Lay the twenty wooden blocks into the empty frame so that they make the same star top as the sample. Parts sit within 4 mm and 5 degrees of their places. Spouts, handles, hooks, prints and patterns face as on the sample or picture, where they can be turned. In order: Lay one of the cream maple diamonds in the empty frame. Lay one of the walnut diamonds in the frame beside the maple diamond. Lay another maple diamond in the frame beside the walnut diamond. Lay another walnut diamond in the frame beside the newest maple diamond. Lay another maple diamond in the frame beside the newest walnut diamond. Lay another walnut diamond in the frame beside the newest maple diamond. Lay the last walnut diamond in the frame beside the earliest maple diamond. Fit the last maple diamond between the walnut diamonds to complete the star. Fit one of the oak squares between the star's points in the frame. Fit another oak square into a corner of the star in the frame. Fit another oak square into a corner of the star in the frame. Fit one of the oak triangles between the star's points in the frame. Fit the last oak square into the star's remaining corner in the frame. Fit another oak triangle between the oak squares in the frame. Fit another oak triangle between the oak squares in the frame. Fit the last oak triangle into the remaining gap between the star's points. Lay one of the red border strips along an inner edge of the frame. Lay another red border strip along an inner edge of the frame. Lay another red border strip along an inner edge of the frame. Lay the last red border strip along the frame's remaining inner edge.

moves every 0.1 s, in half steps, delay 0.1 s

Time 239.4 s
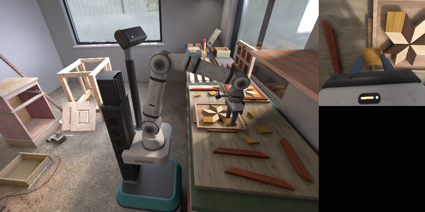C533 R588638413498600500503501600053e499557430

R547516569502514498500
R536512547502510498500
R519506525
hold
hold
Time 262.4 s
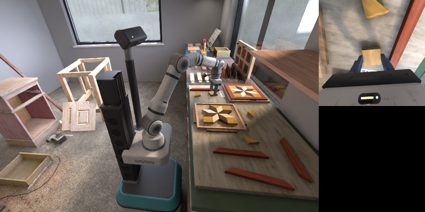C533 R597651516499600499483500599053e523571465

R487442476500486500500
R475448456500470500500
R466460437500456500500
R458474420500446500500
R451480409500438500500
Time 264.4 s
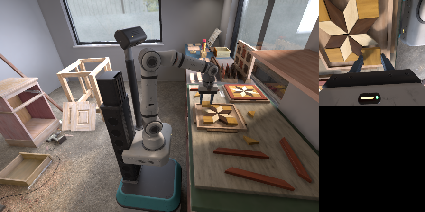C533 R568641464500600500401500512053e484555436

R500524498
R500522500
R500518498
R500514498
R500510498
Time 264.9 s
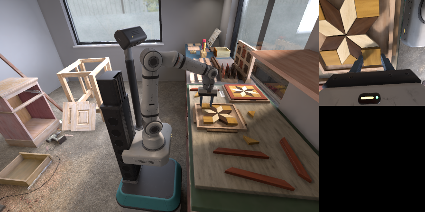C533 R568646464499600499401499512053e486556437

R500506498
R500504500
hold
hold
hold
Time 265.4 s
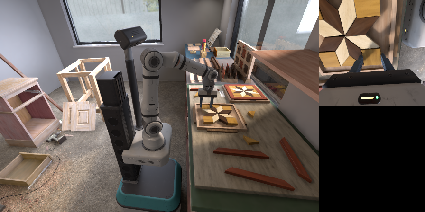C533 R568648463499600499401499512053e486556437

R500500500500500500510
R500500500500500500506
hold
hold
hold
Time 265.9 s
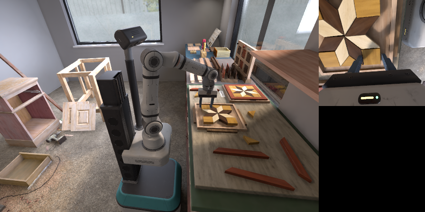C533 R568648463499600499401499512059e486556437

hold
R500486500
R500476502500502500493
R500474516500504500500
R499482536500506500500
R500484564500510500500
R497482584500514500500
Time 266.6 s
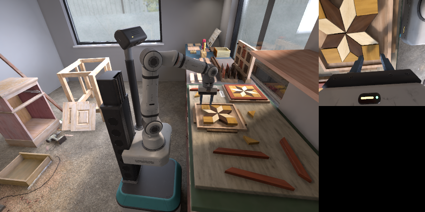C533 R568643467499600499401499514052e486556437

R497482600500518500500
R498488607500520500500
R498498611502520500500
R498506611502520500500
R496514604502518500500
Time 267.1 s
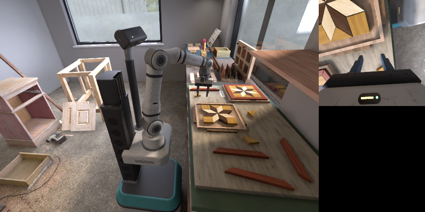C533 R568640491499600498404500529052e493557444

R498520595500516500500
R498520574500512500500
R499514554502510500500
R500506528
R501502510
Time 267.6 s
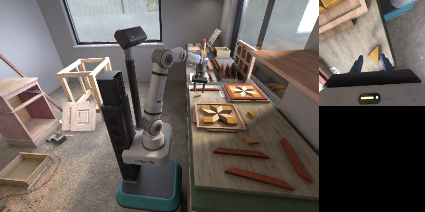C533 R567644512499600498409500541052e501560454

hold
R500500500500500500500
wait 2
R500514498500502500500
R501526496500506498500
R501530496
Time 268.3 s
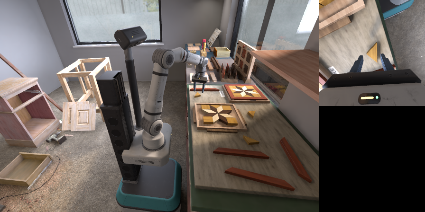C533 R567645513499600499410500543052e501560455

R498524498
R500518500
R500512500
hold
hold
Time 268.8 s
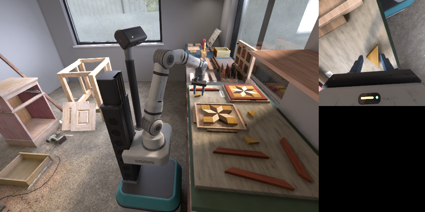C533 R567651513500600499411500545052e502560456

hold
R500500500500500500460
R500500500500500500460
R500500500500500500460
R500500500500500500460
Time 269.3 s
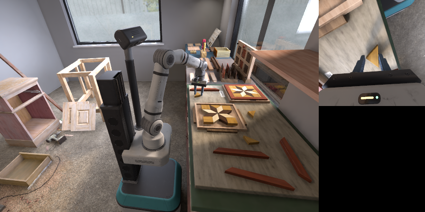C533 R567651513500600499410500545038e502560455

hold
hold
R500488500
R500466500
R499448490
R498442471500496500500
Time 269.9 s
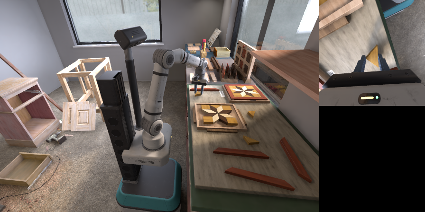C533 R567647513500600499410500545037e502560455

R497450445500492500500
R496460421500488500500
R493472400500486500500
R492480388500484500500
R493486382498482500500
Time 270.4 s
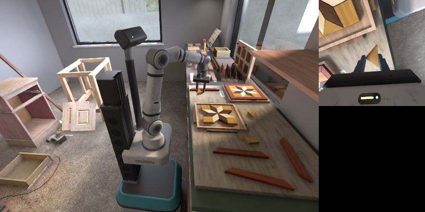C533 R566637495500600500407500536037e493557445

R495492382498482500500
R493502382498482500500
R493510380498482500500
R495516384498484500500
R494520390498484500500
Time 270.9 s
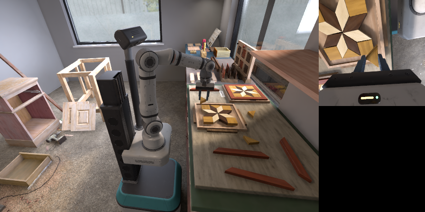C533 R565637466500600500402500521037e481555435

R494520406498486500500
R497516429498490500500
R500512456498494502500
R501506480
R499502494500498500500
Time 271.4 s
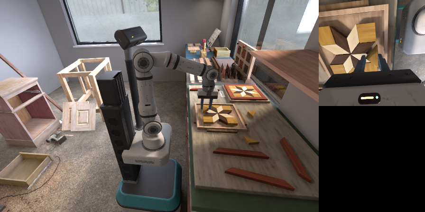C533 R564641447499600499401499513037e476555434

hold
hold
R502508502500502500500
R500518502
R500524500
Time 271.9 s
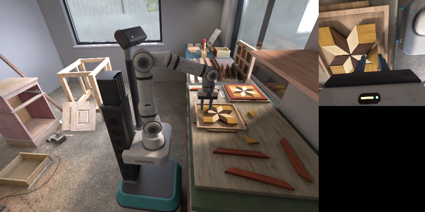C533 R564642447499600499401500513037e476555434

R500522500
R502518500
R502514498
R502510498
R502506498
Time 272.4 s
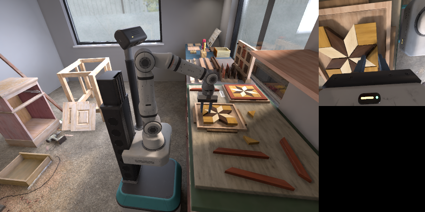C533 R564647447499600499401499513037e478555435

R502504500
hold
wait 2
R500498500500500500510
R500498500500500500506
hold
